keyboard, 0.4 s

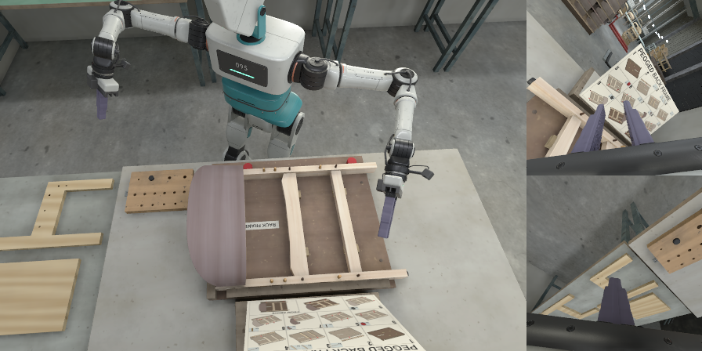R -609 857 724, -37 87 -34, 68 0 -73, 0. L 356 849 265, -24 40 -89, -46 -85 -26, 36. Base. Camera 1911, 0 88 48, 100 0 0

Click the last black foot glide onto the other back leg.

L> a123 r37 w37 k4 e18 l10
